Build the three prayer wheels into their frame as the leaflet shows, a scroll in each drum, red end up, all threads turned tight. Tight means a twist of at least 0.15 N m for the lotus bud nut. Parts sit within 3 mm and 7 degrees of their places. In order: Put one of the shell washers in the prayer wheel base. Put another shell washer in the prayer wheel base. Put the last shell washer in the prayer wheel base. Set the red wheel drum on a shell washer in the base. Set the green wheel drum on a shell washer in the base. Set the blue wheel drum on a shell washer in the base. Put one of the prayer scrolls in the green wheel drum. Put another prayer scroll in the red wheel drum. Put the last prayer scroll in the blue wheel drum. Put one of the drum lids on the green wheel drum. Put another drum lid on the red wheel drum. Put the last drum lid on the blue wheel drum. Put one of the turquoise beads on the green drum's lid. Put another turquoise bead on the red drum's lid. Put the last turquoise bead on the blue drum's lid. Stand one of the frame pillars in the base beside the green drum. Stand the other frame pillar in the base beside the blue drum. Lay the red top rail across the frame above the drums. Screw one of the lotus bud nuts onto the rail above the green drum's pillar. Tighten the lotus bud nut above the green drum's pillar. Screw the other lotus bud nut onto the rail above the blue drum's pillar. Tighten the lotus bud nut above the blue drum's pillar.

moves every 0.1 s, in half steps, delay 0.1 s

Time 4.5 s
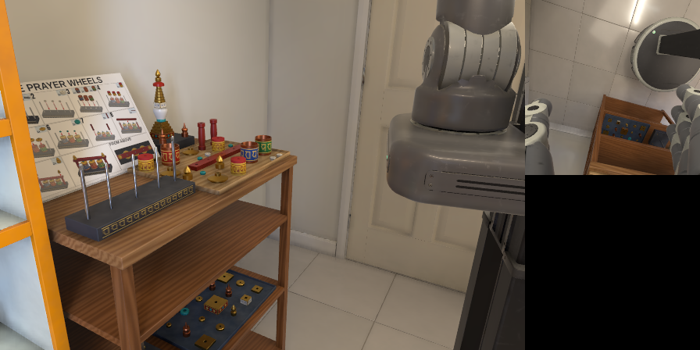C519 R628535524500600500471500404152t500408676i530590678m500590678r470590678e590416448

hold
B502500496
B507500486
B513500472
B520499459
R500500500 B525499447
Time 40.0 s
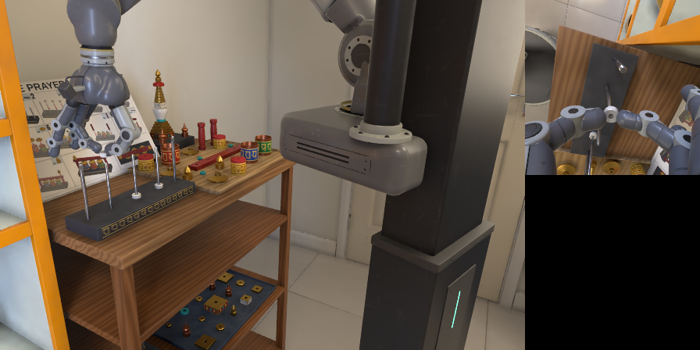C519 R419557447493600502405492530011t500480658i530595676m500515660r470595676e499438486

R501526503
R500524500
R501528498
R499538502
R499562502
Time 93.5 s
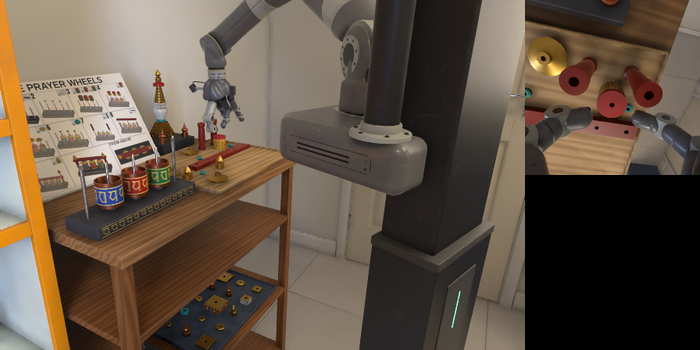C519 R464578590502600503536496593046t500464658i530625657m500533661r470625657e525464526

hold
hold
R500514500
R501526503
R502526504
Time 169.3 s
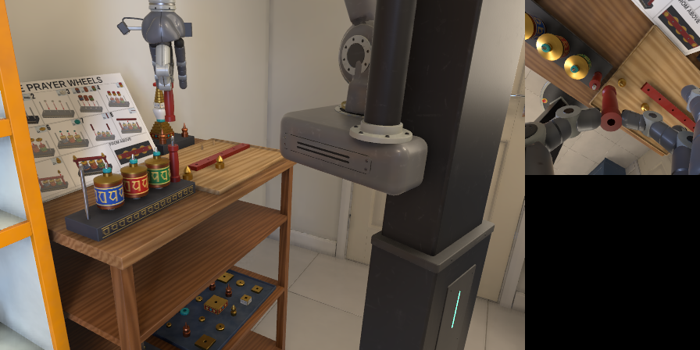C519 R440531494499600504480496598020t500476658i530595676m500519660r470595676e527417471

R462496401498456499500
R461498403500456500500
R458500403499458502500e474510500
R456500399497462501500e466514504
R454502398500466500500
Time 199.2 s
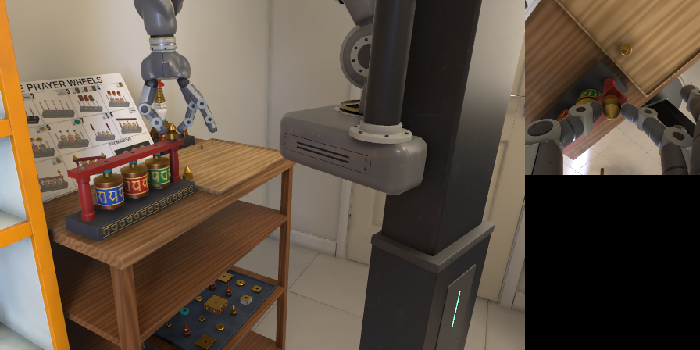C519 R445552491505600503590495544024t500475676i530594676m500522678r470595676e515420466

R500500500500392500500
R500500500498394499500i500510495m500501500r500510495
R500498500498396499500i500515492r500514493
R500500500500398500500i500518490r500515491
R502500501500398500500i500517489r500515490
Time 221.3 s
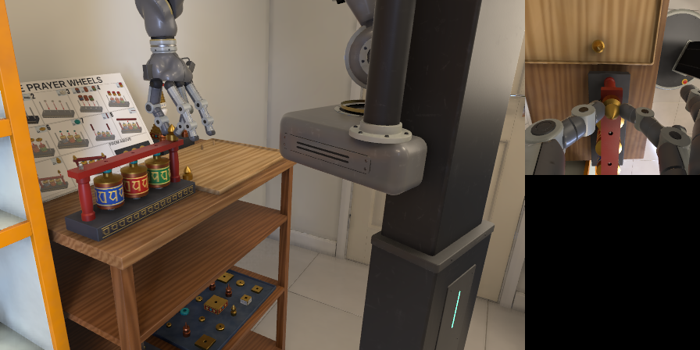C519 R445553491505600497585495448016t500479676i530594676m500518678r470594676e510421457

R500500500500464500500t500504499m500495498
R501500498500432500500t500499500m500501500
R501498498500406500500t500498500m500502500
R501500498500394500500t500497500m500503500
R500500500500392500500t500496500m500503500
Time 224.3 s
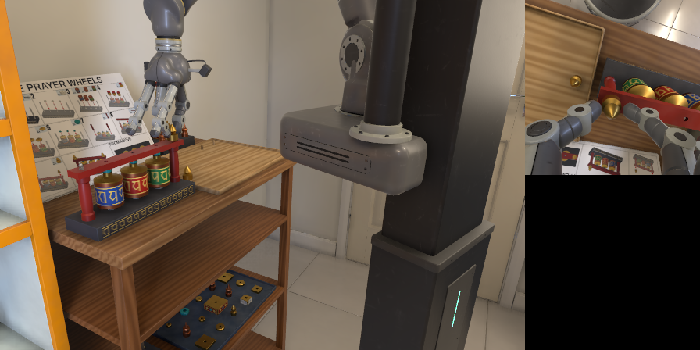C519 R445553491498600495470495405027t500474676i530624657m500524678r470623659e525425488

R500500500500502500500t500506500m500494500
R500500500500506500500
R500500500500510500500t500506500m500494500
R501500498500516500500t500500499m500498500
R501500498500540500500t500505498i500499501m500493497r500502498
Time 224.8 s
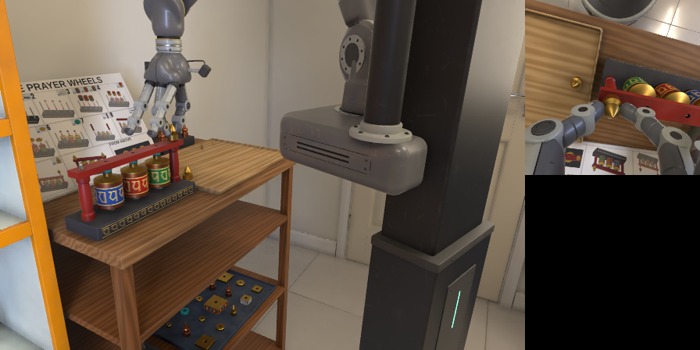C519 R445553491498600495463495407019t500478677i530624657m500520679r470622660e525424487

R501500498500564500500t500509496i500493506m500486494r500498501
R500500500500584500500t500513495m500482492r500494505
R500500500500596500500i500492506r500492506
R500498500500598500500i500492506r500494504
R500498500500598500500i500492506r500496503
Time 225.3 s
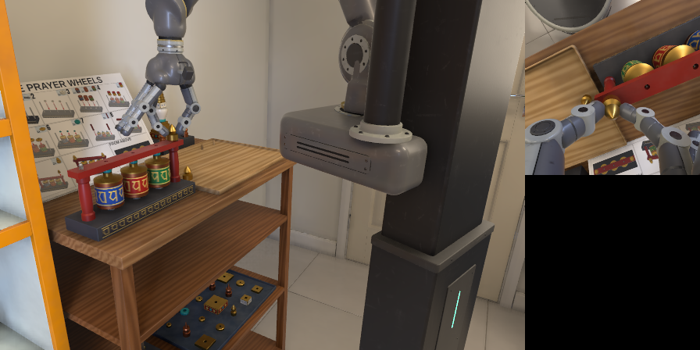C519 R445553491496600498407495462016t500478676i530615665m500518678r470610669e523421479

R500498500500598500500i500492505r500499501
R500498500500596500500i500492505
R500498500502596501500i500492505
R500498500502596501500i500492505
R500498500500596500500i500492504r500499500
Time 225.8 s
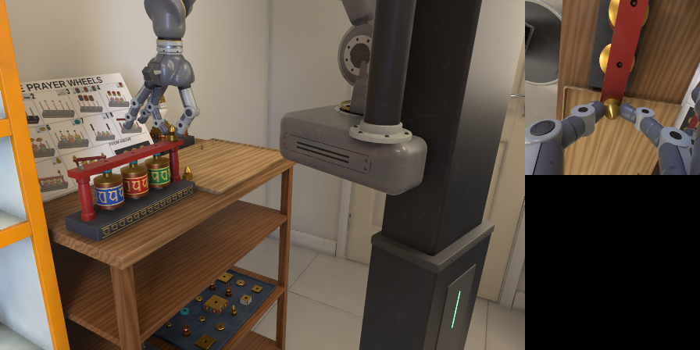C519 R445553491496600502411495545016t500478676i530604672m500518678r470609670e521420472

R500498500500596500500
R500498500500598500500
R500498500502598501500i500497501r500495503
R500498500502598501500i500497501r500493504
R502498501500600500500
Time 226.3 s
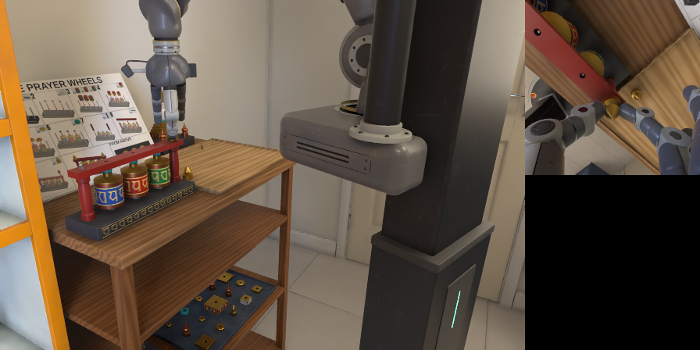C519 R445553491500600505493495600016t500478676i530596676m500518678r470604672e516419465

R502498501500602500500
R500498500500602500500t500512496r500497501e488504492
R500498500500604500500
R502498501500608500500r500497501
R500498500502598501500r500496501
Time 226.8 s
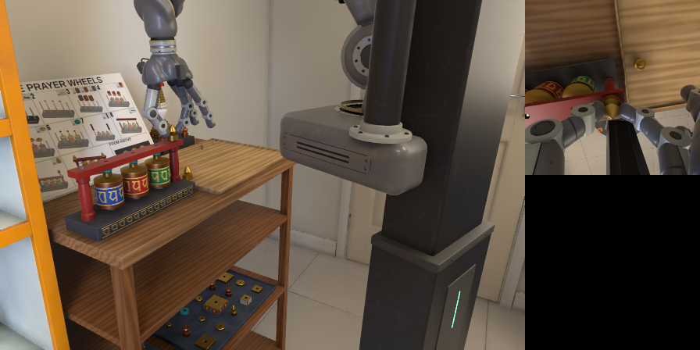C519 R445554491504600502581495558016t500478676i530595676m500518678r470598675e513420462

R500498500502582501500
R500498500500552500500
R501500498498520499500
R502500501500504500500
hold
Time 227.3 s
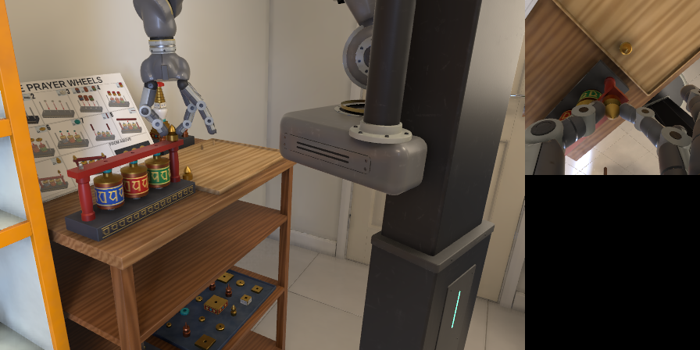C519 R445553491505600501598495521016t500479676i530595676m500518678r470594676e511421460

Rm500482493
Rt500518492i500502499m500472487r500502500
R500500500501504498500t500522491i500501500m500467484r500501500
R500500500500508500500t500522490m500467483
R500500500500508500500i500499500
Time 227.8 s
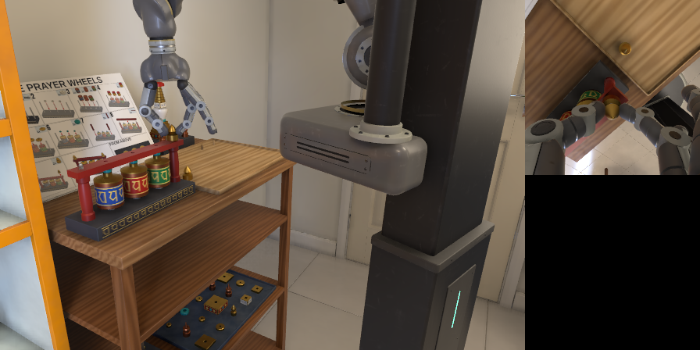C519 R445553491505600501598495518015t500479675i530596676m500517678r470596676e511421460

R502500501500512500500r500499500
R500500500500520500500
R500500500500528500500
R500500500500532500500
R500500500500536500500
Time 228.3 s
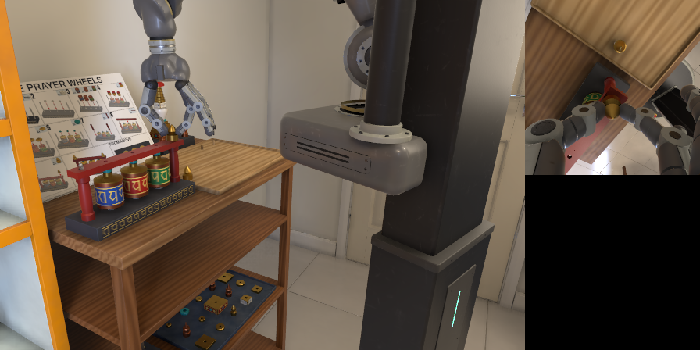C519 R445553491505600500600495498014t500480675i530595676m500517678r470595676e510421459

R502500501500536500500
R501500498500536500500
R501500498500538500500
R500500500500538500500
R500500500500536500500
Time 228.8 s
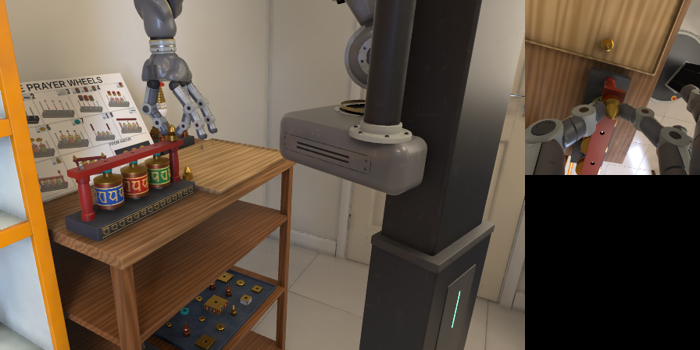C519 R445553491505600498594495467014t500480675i530595676m500517677r470595676e510421458

R502500501500526500500
hold
hold
R500500500500500500500
hold
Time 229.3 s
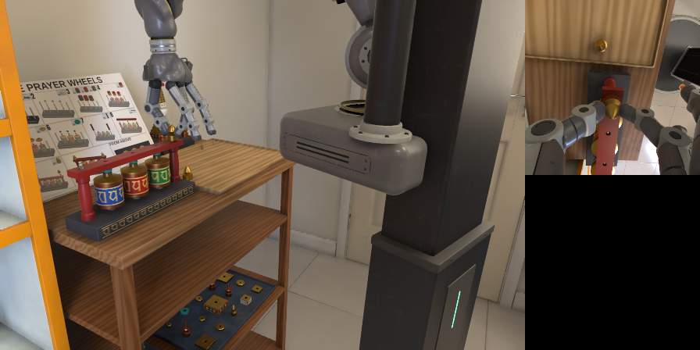C519 R445553491505600498589495454015t500480675i530595676m500518678r470595676e509421457

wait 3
Rt500516493m500475488
Rt500506498m500491497
Rt500499500m500501500
Rt500498500m500502500
Rt500497500m500503500
Rt500497500
Rt500497500i500502499m500503500r500502499
Rt500498500i500506498r500505498
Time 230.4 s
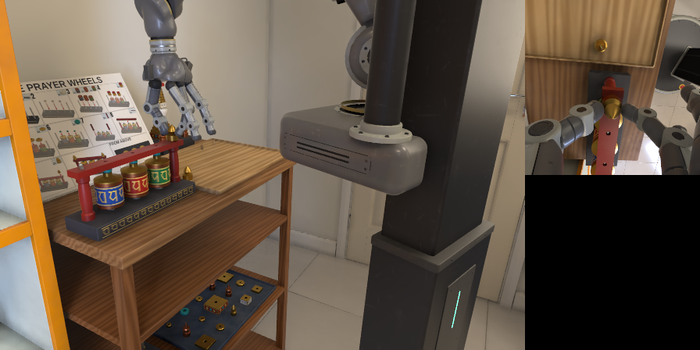C519 R445554491505600498589495454023t500475676i530595676m500522678r470595676e509421457

Ri500515492r500515492
Ri500517490r500517491
Ri500516490r500516490
Ri500513491r500514490
Ri500510493r500512491
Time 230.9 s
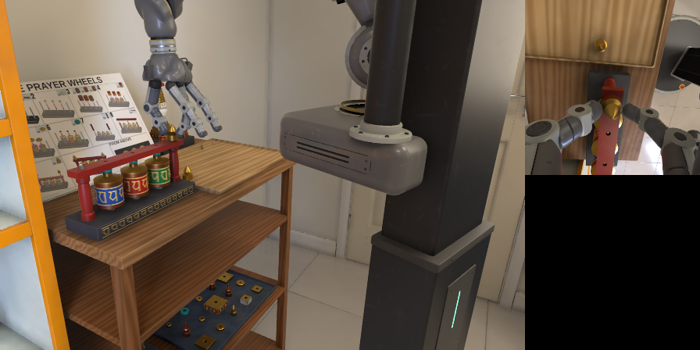C519 R445554491505600498589495454026t500474676i530616664m500523678r470615664e509421457

R500496500t500496500i500508493m500505500
R502484501500498500500t500495500r500504496
R503468499500494500500i500503497r500501499
R507448500500482500500r500501499
R514434500500466500500r500505496
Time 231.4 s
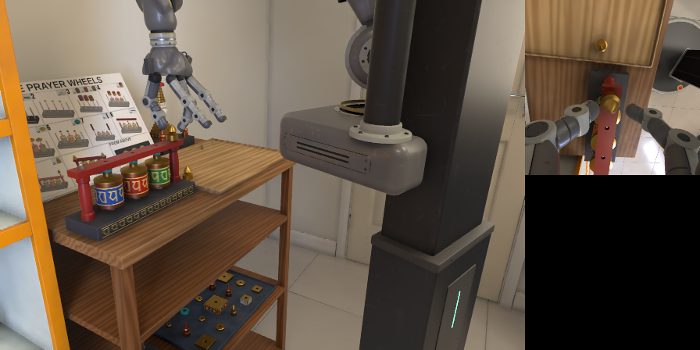C519 R446547491505600498592495460035t500470676i530624657m500528678r470622660e514419456

R522444500500446500500i500501500r500504496
R526462500500430500500r500502498
R527480503499422497500
R527494503499420497500
R522504503500420500500
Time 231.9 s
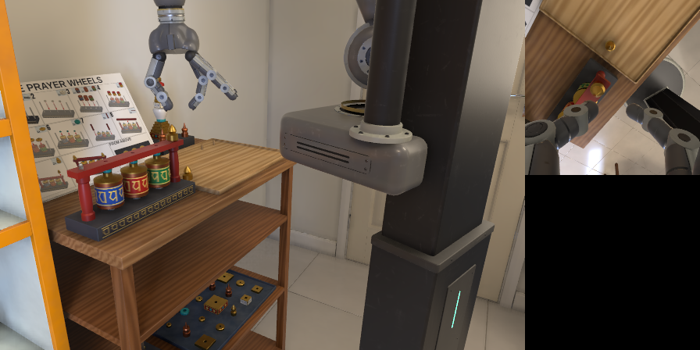C519 R452537491505600502597495524036t500469676i530625657m500528678r470625656e524415455

R521510504500420500500
R517514506500420500500
R516520508498420499500
R512524510500420500500
R511526512500420500500
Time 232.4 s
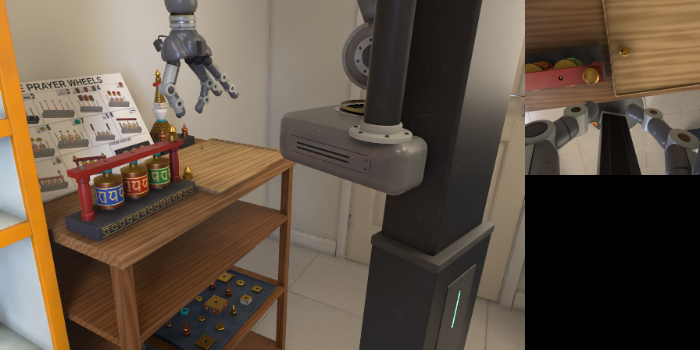C519 R457542493502600504551495586036t500469676i530625657m500528678r470625657e527414456

R508526513500422500500
R506530513500422500500
R500532514500422500500
R498534518500422500500
R497536519500422500500
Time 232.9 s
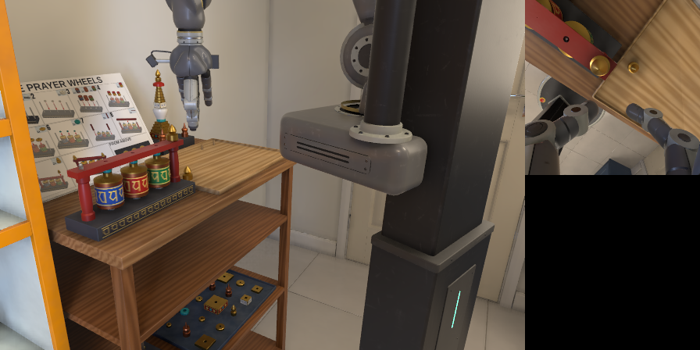C519 R458551497499600505477495597036t500469676i530625657m500528678r470625657e524416461

R494536520500424500500
R491538521500424500500
R487538523502424501500
R485540526501426503500
R485542526499426502500
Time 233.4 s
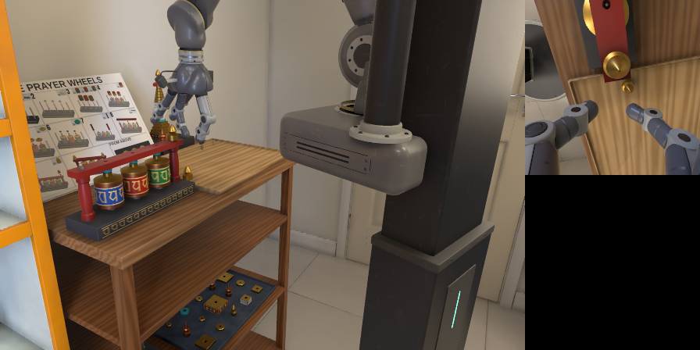C519 R455560503496600503422495562036t500469676i530625657m500528678r470625657e520419469

R483544527500426500500
R481546526500428500500
R482546524500436500500
R484542521502446501500
R488534514501462503500
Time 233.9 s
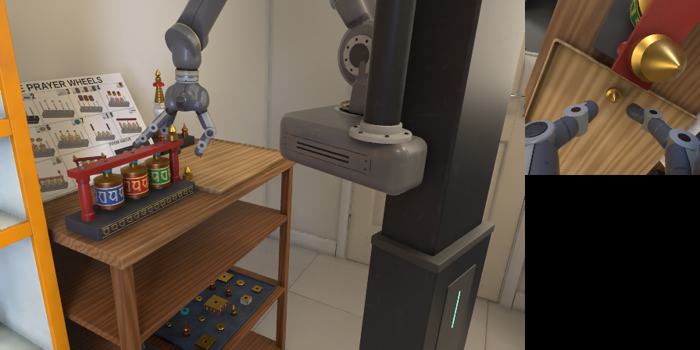C519 R450574510496600500400496495036t500469676i530625657m500528678r470625657e513430486

R493524507501478503500
R498512503
R500502500500498500500
hold
hold
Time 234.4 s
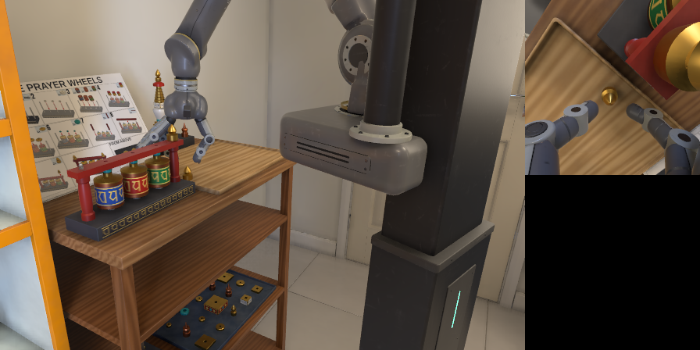C519 R449577511495600499401495485036t500469676i530625657m500528678r470625657e511432490

R501512503
R501524503
R502536501
R502540501
R500530500
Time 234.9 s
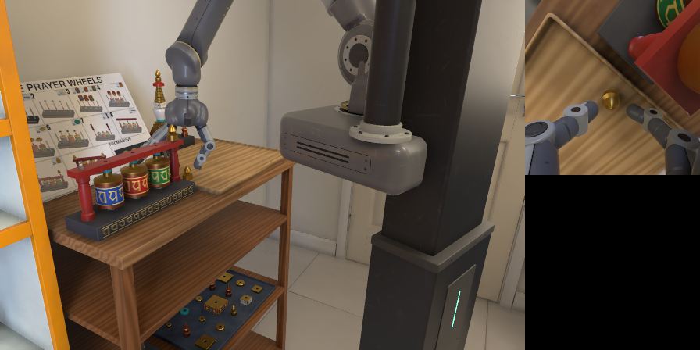C519 R449584511495600499401495485036t500469676i530625657m500528678r470625657e508436492

R500516500
R500506500
hold
hold
Rt500504500m500496500
Rm500495500
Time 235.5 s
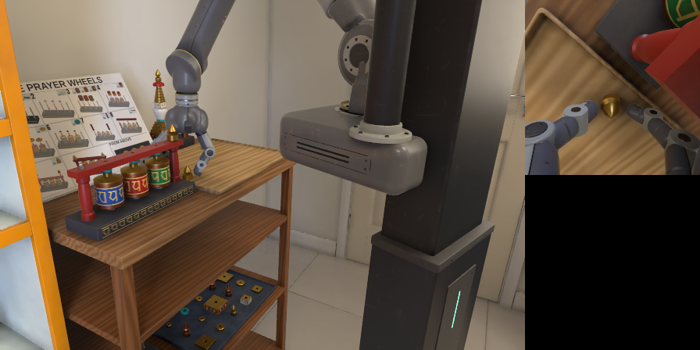C519 R449587511495600499401495485035t500470676i530625657m500528678r470625657e507437493

Rt500505500m500495500
Rt500504500m500495500
Rt500504500m500495500
Rt500504500m500495500
Rt500504500m500495500
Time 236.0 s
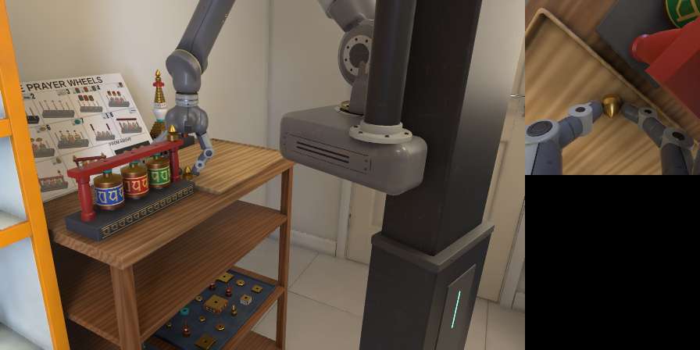C519 R449587511495600499401495485021t500476676i530625657m500520678r470625657e507437493

Rt500499500m500495500
Rt500501500m500497499r500499501
Rt500505498i500497502m500492496r500495504
Rt500510497i500493506m500487495r500493506
Ri500492506m500487495r500493506
Rt500510497i500492506m500487495r500492506
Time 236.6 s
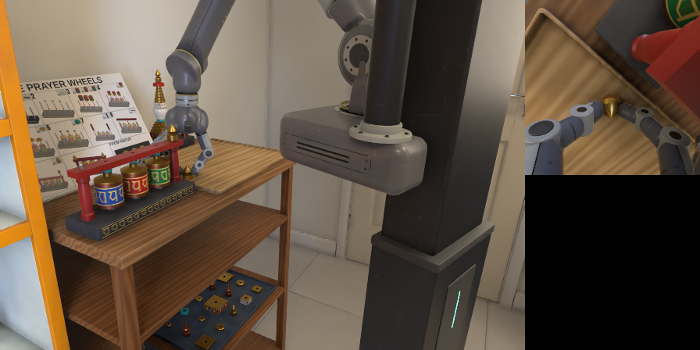C519 R449587511495600499401495485017t500477676i530619662m500517678r470619662e507437493

R500488500i500492506r500492506
R502472501i500492505r500492506
R502444501i500492505m500486495r500492505
R500416500i500492505r500492505
R499392494500498500500i500492505r500492505
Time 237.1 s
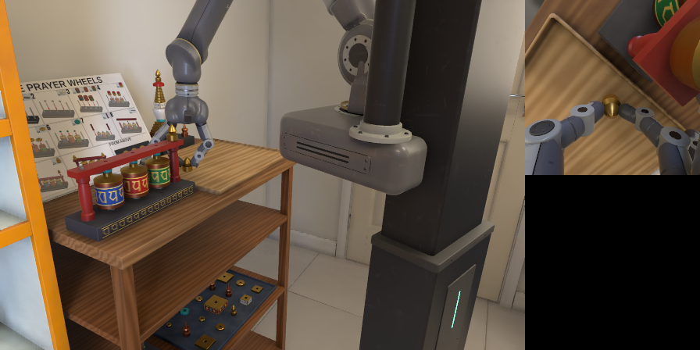C519 R449575511495600499401495485017t500478676i530607670m500517678r470607670e513431489

R495380490500494500500i500492505r500492504
R488380475500484500500i500491504r500494503
R480390461499472497500
R473406446499462497500i500495502r500496502
R466424435498456499500
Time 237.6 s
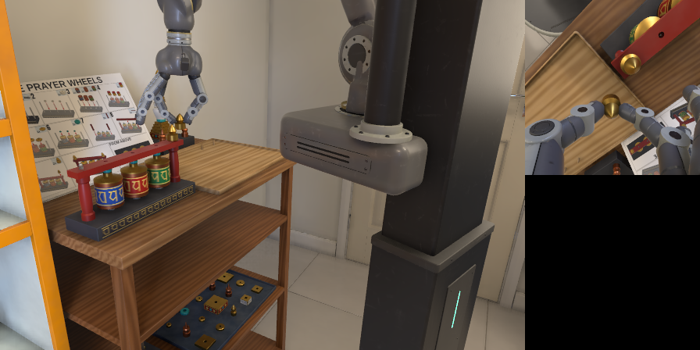C519 R445545503495600499406495465016t500478676i530596675m500517678r470599675e525419475

R464442427498450499500
R462456423498446499500
R460468419500446500500
R460476419500446500500
R461484417498444499500
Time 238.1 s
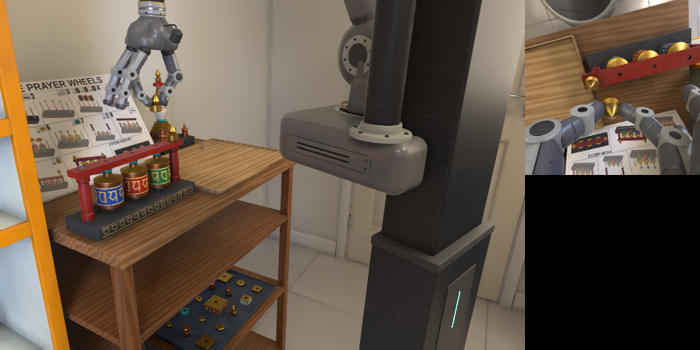C519 R435533481496600497435495424016t500478676i530595676m500517678r470596676e524418470

R460490419498444499500
R460496419500444500500
R459502416500444500500e462520511
R459506416499444502500
R460512419499446502500
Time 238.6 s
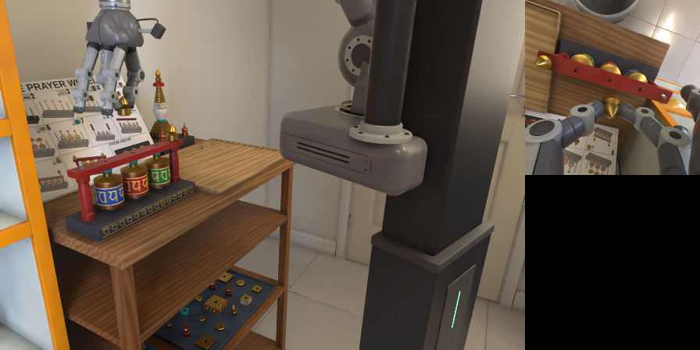C519 R425532461499600495479495402016t500478676i530595676m500517678r470596676e516421472

R463516418500446500500
R461520420500446500500
R464524427499450502500
R470526440499458502500
R481522459499472502500
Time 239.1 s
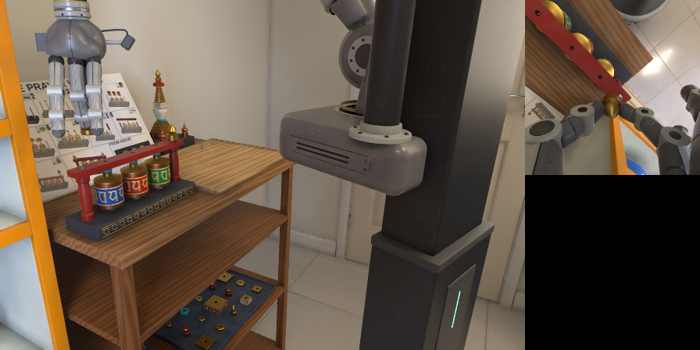C519 R414539438502600495532495405016t500478676i530595676m500517678r470596676e499432471

R491518477499486502500
R497510491499494502500
hold
hold
hold
R500508500
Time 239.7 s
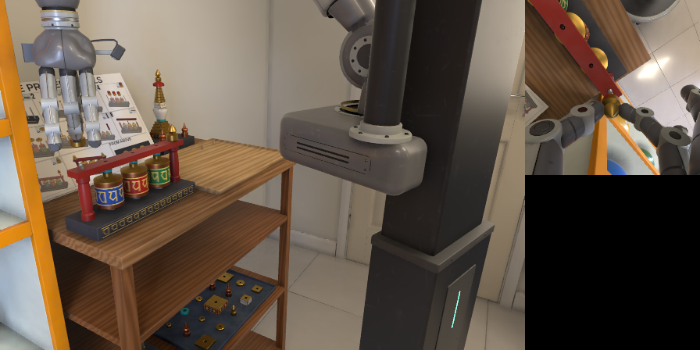C519 R412542435502600495539495408016t500478676i530595676m500517678r470596676e496433471

R500520500
R501534498
R503540499
R502532501
R502522501
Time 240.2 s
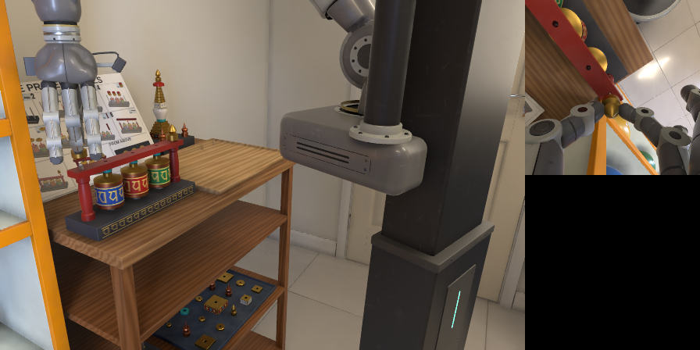C519 R413549434502600495539495408016t500478676i530595676m500517678r470596676e493436472

R500512500
R500508500
hold
R502502501
hold
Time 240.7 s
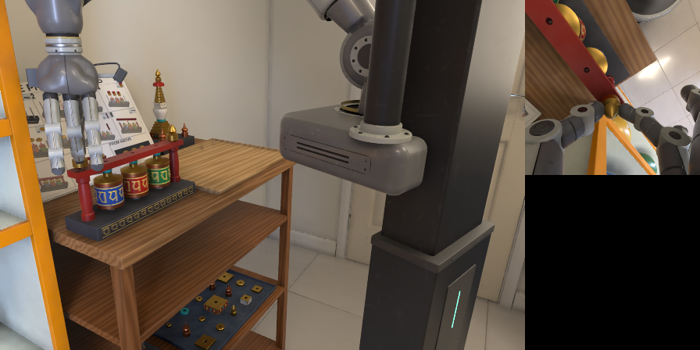C519 R412552434501600495539495408016t500478676i530595676m500517678r470596676e492437472

hold
R502502501500516500500t500511496m500485494r500498500
R502500501500536500500m500484494
R502500501500564500500r500499500
R502500501500588500500t500511496
R502500501500600500500
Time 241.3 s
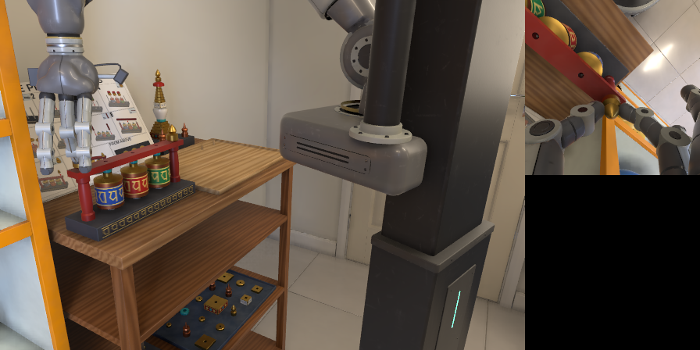C519 R412552434499600495503495400016t500478675i530595676m500517678r470594676e494435469

R500500500500600500500
R500500500500574500500
R502500501500532500500
hold
R500500500500500500500
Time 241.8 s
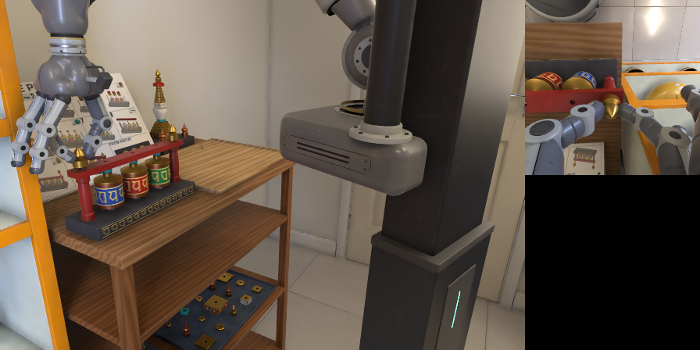C519 R412552434497600496444495418016t500478675i530595676m500517678r470594676e495432464

hold
Rm500485494
R502500501500490500500t500505498m500493497
R502500501500474500500t500499500m500500501
R502500501500456500500t500498500m500501500
R502500501500440500500t500497500m500502500
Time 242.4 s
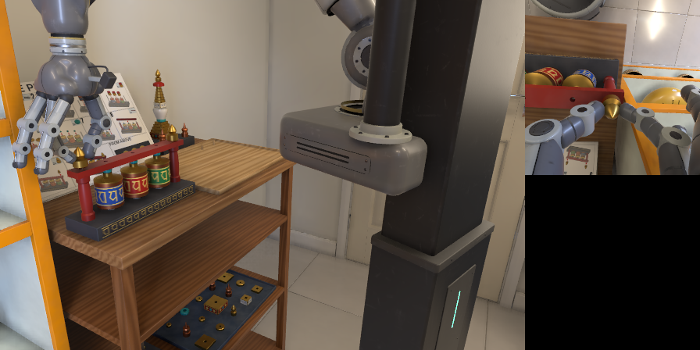C519 R412552434497600495461495408019t500477675i530595676m500519679r470594676e495433466

R500500500500424500500t500496500m500503499
R499500502500410500500t500497500
R501500503501404498500t500499500i500505497m500503500r500506497
R500500500500402500500i500516492r500518491
R498500499500404500500i500517491m500502500r500520489
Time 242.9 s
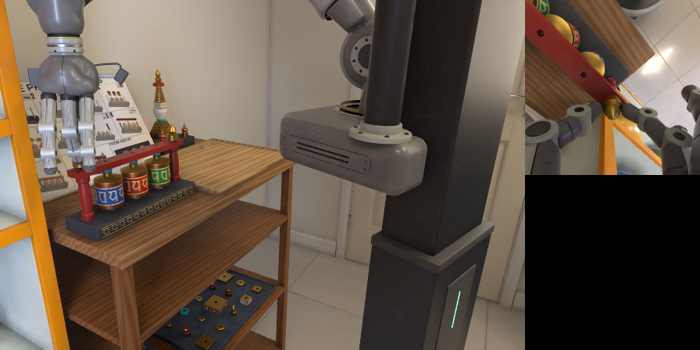C519 R413552435502600495534495406025t500474676i530597675m500522678r470597675e493436471

R500500500500414500500i500520487r500519488
R500500500500434500500i500515489m500501500r500512490
R500500500500466500500i500512491r500510492
hold
Ri500503498r500504497
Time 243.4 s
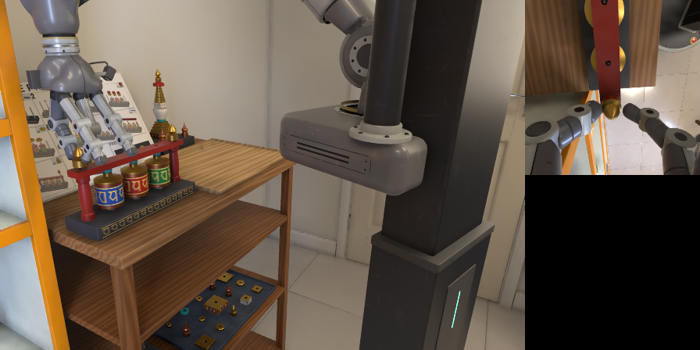C519 R413552435504600496581495441027t500474676i530623658m500524678r470622659e490440475

Rr500501499
Rt500504500i500501499m500496500
R500498500500504500500
R501500498500508500500t500504500m500496500
R501500498500510500500t500504500m500496500
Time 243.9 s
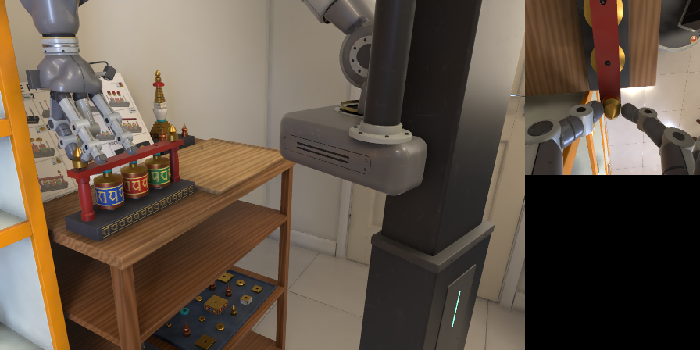C519 R412552435504600496579495438020t500477676i530625657m500520678r470623659e490440475

R501500498500520500500t500499500m500496500
R501500498500544500500t500501500m500499500
R503500499500568500500t500505498i500497502m500493497r500501499
R502500501500586500500t500510497i500494506m500487495r500497503e511476469
R502500501500596500500t500513495i500493506m500484493r500493506
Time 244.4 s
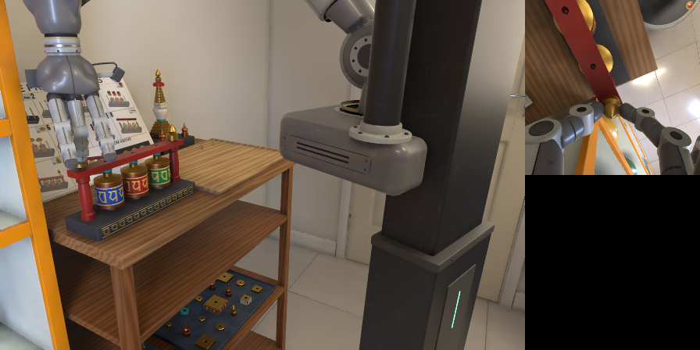C519 R412552434502600495539495408017t500477676i530622659m500518677r470621660e492436471

R500498500500600500500i500492506m500485494r500491507
R500498500500598500500t500512496i500492506m500485494r500491507
R500498500500592500500i500492506r500493505
R500498500500582500500i500492505r500494504
R502498501500554500500i500492505r500497502
